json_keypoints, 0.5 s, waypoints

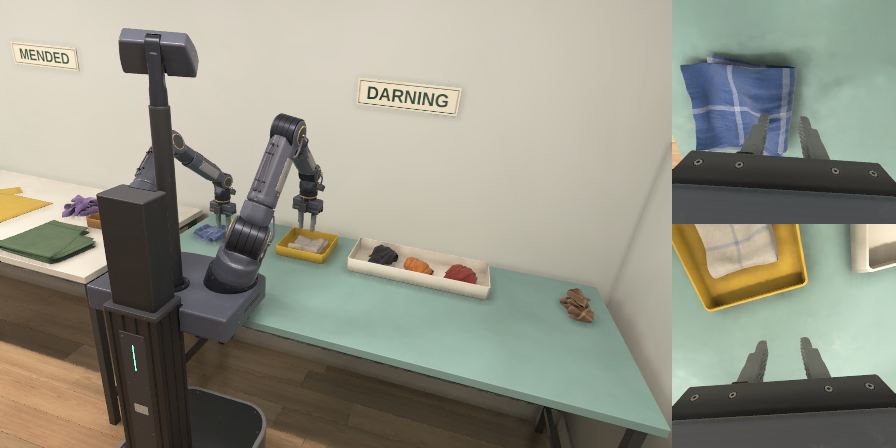R 473 -245 183, 0 0 -100, -17 -98 0, 41. L 591 191 49, 0 0 -100, -10 -99 0, 37. Base. Camera -972 -731 861, 89 23 -40, 28 -96 8
{"right": {"points": [473.0, -245.5, 302.7, 478.7, -215.5, 182.8, 468.2, -275.1, 182.6]}, "left": {"points": [591.3, 190.8, 169.5, 587.8, 162.7, 49.4, 593.7, 219.4, 49.5]}, "base": [0.0, 0.0, 0.000]}

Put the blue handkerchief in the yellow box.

{"right": {"points": [473.1, -245.3, 302.7, 478.7, -215.2, 182.8, 468.2, -274.8, 182.6]}, "left": {"points": [590.6, 188.7, 136.9, 588.0, 159.9, 17.0, 593.4, 216.6, 16.8]}, "base": [-0.1, 0.1, 0.000]}
